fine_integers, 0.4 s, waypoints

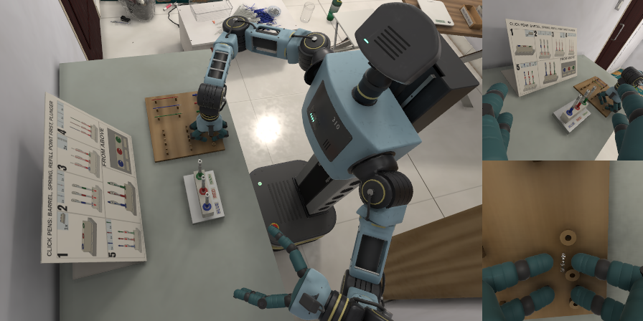R 420 -154 3, 0 1 -100, -99 12 0, 15, tips 18 -16 109, 19 15 109, -19 16 109, -19 -16 109. L 434 321 306, 61 -73 -30, -66 -68 32, 112, tips 19 66 131, 19 -66 131, -19 -66 131, -19 66 131. Base. Camera 556 362 875, -23 -41 -88, -96 27 12
42026,-15364,257,-20757,23423,138,1496,1848,-1566,10876,1857,1550,10867,-1857,1558,10913,-1857,-1585,10899,43351,32103,30646,20250,-5548,12661,11170,1857,6609,13104,1857,-6615,13101,-1857,-6614,13101,-1857,6612,13102,0,0,0

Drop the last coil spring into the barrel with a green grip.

42029,-15368,113,-20755,23418,169,208,1848,-728,10861,1857,863,10852,-1857,772,10903,-1857,-807,10904,43350,32111,30651,20250,-5557,12671,11170,1857,6612,13103,1857,-6616,13100,-1857,-6616,13100,-1857,6616,13100,-4,2,3
